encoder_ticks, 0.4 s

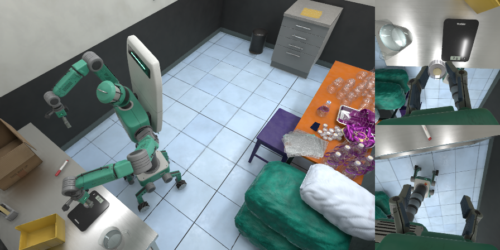R joints 170 -9 12 102 7 -66 11, 431 -157 433, 0 0 -100, 0 -100 0, 100. L joints 157 45 21 93 -49 -81 52, 482 469 392, -1 0 -100, 57 -82 0, 37. Torso joints 283. Base. Camera 241 1167 1602, -32 -56 -77, -85 52 -2
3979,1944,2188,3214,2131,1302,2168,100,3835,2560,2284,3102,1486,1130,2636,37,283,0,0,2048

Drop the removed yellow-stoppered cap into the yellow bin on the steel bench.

3979,1942,2189,3213,2131,1301,2170,100,3836,2563,2283,3102,1485,1131,2635,0,283,57,-42,1980
